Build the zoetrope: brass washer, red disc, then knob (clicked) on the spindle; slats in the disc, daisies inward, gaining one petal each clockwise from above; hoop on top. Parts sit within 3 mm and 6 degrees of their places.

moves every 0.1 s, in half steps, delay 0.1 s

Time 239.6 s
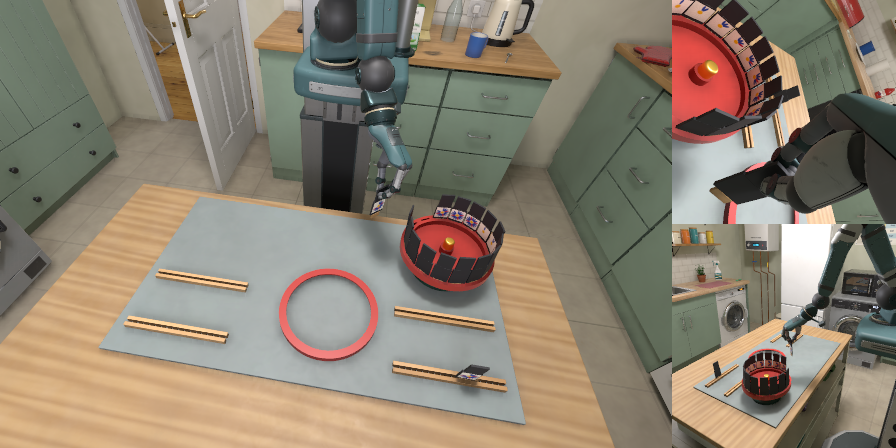C546 R534615387481596482557496418000t515538624i521552626m504554625e515483449

R597496531500476496500
R579506526500480498500
R551526516500488498500
R526542507500494498500t502510497i499493497
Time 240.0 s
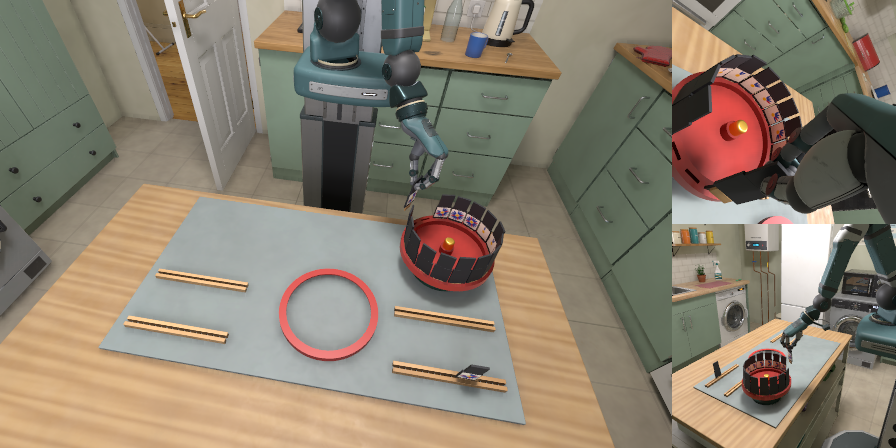C546 R554615394486597478572495430000t515538624i521552626m504554625e524484451

R510546502
R504538502
R502522502
hold
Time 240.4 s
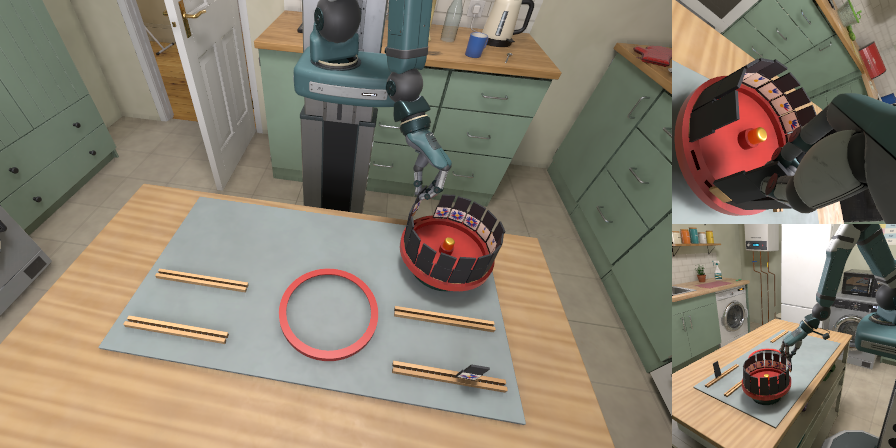C546 R556623394487597478572495431000t516538624i521552626m504554625e528489444

hold
hold
R500502496494506490500
R498506492489512482500
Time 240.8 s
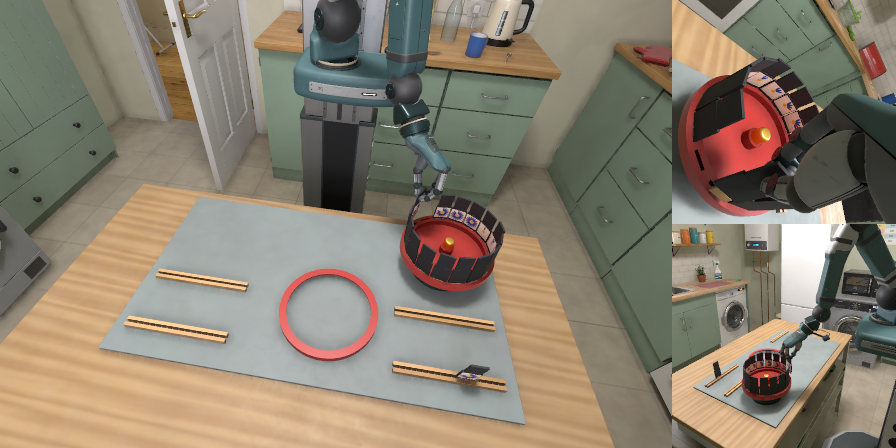C546 R557624394489597477571491430000t516538624i521552626m504554625e529489443

R498508494494510486500
R498506498
R500508500
R500510500
